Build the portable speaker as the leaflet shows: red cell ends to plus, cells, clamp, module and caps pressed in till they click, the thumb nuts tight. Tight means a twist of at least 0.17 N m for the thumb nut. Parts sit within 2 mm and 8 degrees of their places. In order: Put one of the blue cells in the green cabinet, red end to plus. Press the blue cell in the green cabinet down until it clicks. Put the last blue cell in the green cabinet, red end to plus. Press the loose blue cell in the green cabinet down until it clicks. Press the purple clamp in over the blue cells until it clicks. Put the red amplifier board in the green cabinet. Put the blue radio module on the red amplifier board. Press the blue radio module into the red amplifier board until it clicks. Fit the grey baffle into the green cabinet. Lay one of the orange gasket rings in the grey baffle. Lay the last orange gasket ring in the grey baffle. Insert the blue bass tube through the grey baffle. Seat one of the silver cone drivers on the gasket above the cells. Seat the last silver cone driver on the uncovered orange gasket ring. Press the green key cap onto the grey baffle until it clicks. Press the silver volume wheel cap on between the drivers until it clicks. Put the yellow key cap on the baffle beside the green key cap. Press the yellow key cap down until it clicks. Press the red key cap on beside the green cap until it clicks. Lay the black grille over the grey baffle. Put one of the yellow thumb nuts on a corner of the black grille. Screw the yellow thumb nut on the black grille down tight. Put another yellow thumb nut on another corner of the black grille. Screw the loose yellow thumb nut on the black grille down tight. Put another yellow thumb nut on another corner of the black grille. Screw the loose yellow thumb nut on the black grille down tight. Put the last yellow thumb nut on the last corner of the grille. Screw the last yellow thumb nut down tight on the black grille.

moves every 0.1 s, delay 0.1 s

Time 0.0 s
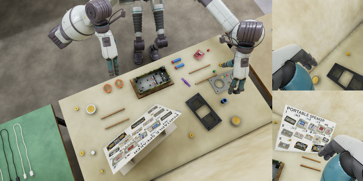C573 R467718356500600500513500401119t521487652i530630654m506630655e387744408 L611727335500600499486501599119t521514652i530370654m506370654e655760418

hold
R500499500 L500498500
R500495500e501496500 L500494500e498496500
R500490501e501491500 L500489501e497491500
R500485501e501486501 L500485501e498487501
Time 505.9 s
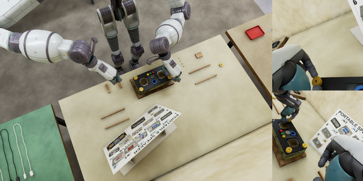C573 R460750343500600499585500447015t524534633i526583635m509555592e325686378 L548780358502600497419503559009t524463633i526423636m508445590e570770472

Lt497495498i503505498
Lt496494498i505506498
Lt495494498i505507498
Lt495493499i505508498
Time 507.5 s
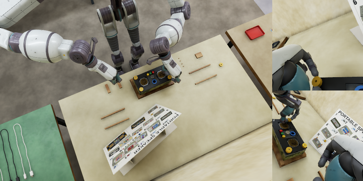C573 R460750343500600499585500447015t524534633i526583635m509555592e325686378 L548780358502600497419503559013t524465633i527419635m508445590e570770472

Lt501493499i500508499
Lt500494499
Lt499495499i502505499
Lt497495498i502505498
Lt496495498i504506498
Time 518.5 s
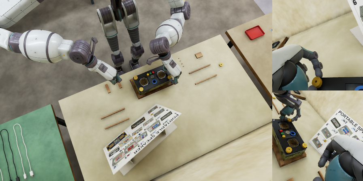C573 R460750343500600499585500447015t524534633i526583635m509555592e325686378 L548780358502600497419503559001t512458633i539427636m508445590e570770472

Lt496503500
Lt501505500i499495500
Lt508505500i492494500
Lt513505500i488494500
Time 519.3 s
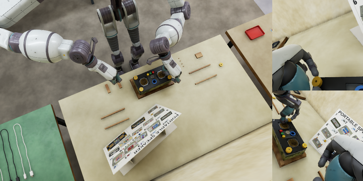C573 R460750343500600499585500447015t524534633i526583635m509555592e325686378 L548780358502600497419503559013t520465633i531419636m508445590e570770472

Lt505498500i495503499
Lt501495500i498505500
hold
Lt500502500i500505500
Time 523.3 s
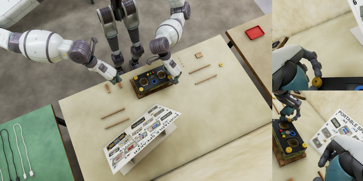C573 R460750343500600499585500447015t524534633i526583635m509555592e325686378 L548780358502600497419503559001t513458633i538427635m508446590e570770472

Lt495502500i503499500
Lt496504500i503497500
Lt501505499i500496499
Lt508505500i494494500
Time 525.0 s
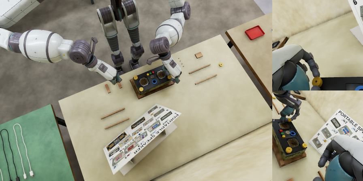C573 R460750343500600499585500447015t524534633i526583635m509555592e325686378 L548780358502600497419503559006t518461633i534424635m508446590e570770472

Li502508498
Lt496498500i503503500
Lt496501500i503500500
Lt495503500i503497500
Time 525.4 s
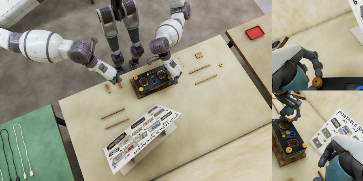C573 R460750343500600499585500447015t524534633i526583635m509555592e325686378 L548780358502600497419503559001t512458633i539428635m508446590e570770472

Lt499504500i501496499
Lt505505500i496494500
Lt511505500i490494500
Lt513504500i487495500
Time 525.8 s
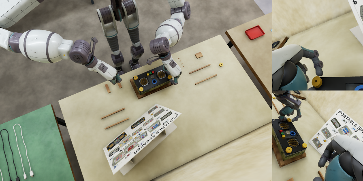C573 R460750343500600499585500447015t524534633i526583635m509555592e325686378 L548780358502600497419503559009t512463633i538422635m508446590e570770472

Lt510502500i490499500
Lt505499499i495503499
Lt502495499i499507499
Lt501493499i500507499
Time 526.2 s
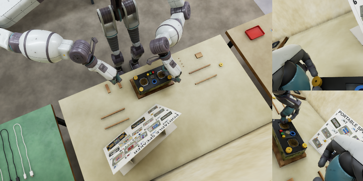C573 R460750343500600499585500447015t524534633i526583635m509555592e325686378 L548780358502600497419503559011t524465632i527421635m508446590e570770472

Lt499495500i501506499
Lt498495499i502505498
Lt497495499i503505498
Lt496495498i504506498
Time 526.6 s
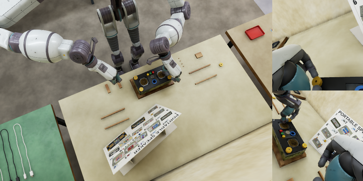C573 R460750343500600499585500447015t524534633i526583635m509555592e325686378 L548780358502600497419503559008t523463633i528423635m508446590e570770472

Lt495494498i505506498
Lt494493499i505507498
Lt494492499i504508498
Li503508498
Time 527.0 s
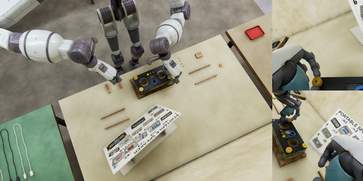C573 R460750343500600499585500447015t524534633i526583635m509555592e325686378 L548780358502600497419503559004t516460633i536425635m508446590e570770472

Lt497493499
Lt499496499i500505498
Lt497500499i501500499
Lt496503500i503497500
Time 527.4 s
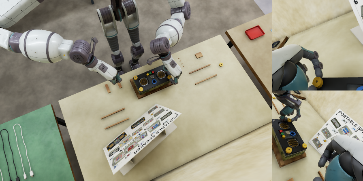C573 R460750343500600499585500447015t524534633i526583635m509555592e325686378 L549780358502600497419503559001t511458633i539427635m508446590e570770472

Lt497504500
Lt503505500i497495500
Lt510506500i491494500
Lt514505500i487494500
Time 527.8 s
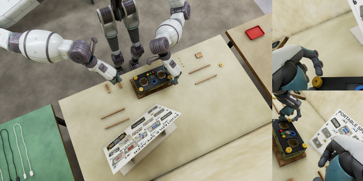C573 R460750343500600499585500447015t524534633i526583635m509555592e325686378 L548780358502600497419503559009t513463633i537422635m508446590e570770472

Lt499500500i501500500
Lt500500501i500499500m500500501
Lt505502500i494497500m500500503
hold
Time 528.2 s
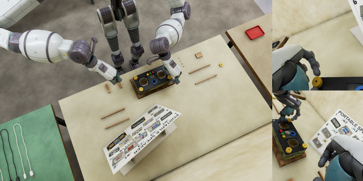C573 R460750343500600499585500447015t524534633i526583635m509555592e325686378 L548780358502600497419503559013t519465634i532418635m508446591e570770472

hold
L499499499501500501500i498500500
L499498499502500502500
hold
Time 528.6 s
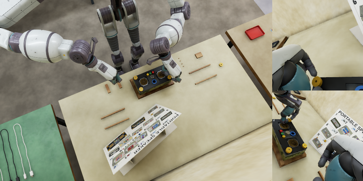C573 R460750343500600499585500447015t524534633i526583635m509555592e325686378 L548780357500600499419501559015t524467633i525416635m508446593e570770471

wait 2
Lt500499500i500501500
Lt500496500i501505500
Lt500495500
Li501505500
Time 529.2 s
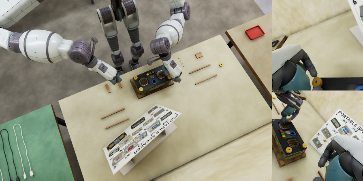C573 R460750343500600499585500447015t524534633i526583635m509555592e325686378 L548780357500600499419500559011t524464633i526420635m508446593e570770471

Lt500503500i501505500
Lt500501499i500502499
Lt501492496i501509495m500500497
Lt502483493i503515491m500501496
Lt501487495i502513494m500500496
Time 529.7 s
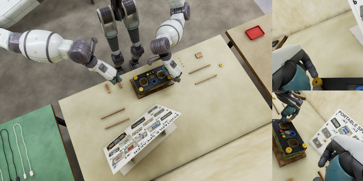C573 R460750343500600499585500447015t524534633i526583635m509555592e325686378 L548780357500600499419500559008t524463632i527424634m509446591e570770471

Lt501486495i502514494m500500496
Lt502484493i503516492m500500496
L500500500500506500500t502484493m500500496
L500501500500514500500t502483492i503517491m500500496e519492508
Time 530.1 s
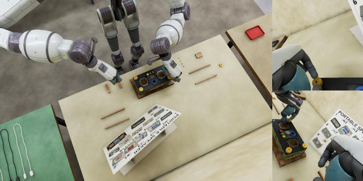C573 R460750343500600499585500447015t524534633i526583635m509555592e325686378 L548779357500600499419500559007t524462632i527424635m509446587e570770471

L500501499500518499500t502481492i503519490m500500496
L500501499500519500500m500500496
L500501499500519500500t501481491
L500501499500519500500m500499498
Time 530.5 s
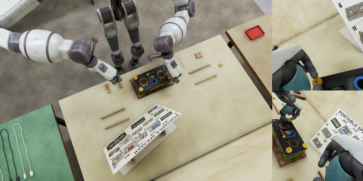C573 R460750343500600499585500447015t524534633i526583635m509555592e325686378 L548779357500600499435501576007t525462633i526424635m509446581e578767475

L500501499500519500500
L500501499500519501500
L500501499499519501500
L500501499499519501500m500499499e523483509
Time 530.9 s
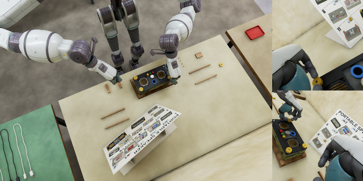C573 R460750343500600499585500447015t524534633i526583635m509555592e325686378 L548779357501600500458500591008t525462633i526424635m509445580e586762479

L500501499500520500500
L499501499500520500500
L499501499500519501500
L499502499500519501500
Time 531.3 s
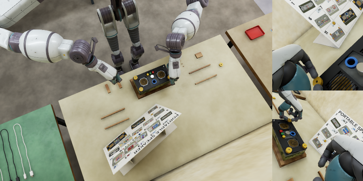C573 R460750343500600499585500447015t524534633i526583635m509555592e325686378 L548779357501600499486501599008t526462633i526424635m509444579e596755482

L499502499500519500500
L499502500500519500500
L499502500500513501500
hold
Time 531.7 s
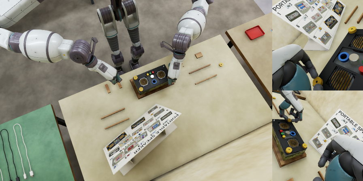C573 R460750343500600499585500447015t524534633i526583635m509555592e325686378 L548779356501600499513501599008t527462633i526424635m509444579e603748482

hold
L500500500500500500500
hold
hold
hold
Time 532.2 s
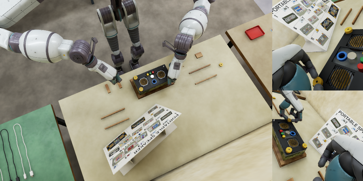C573 R460750343500600499585500447015t524534633i526583635m509555592e325686378 L548779356500600499516501599008t527462633i526424635m509444579e603747483

Lt498482492
Lt499491496i502510495
L499501500500501500500t500501500i500501500
L499502500i500499500
L499502501500501500500t500501500
Lt500501500i500499500
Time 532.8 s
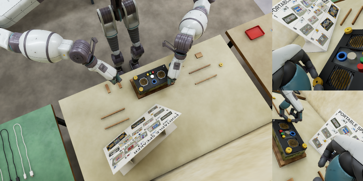C573 R460750343500600499585500447015t524534633i526583635m509555592e325686378 L548779356500600499517501599010t527463633i526423636m509444579e604747483

L500501500t500502500i500499500
Lt500505500i499496499
Lt500505500i499496499
Lt500502500i500496500m500501502
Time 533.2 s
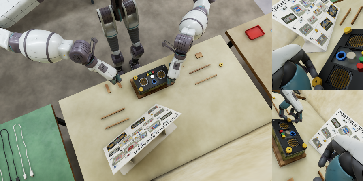C573 R460750343500600499585500447015t524534633i526583635m509555592e325686378 L548780356500600499517501598015t527467633i526419635m509444579e604747483

Lt498499500m500501507
Lm500500507
Lt498498501m500500508
Lm500500507
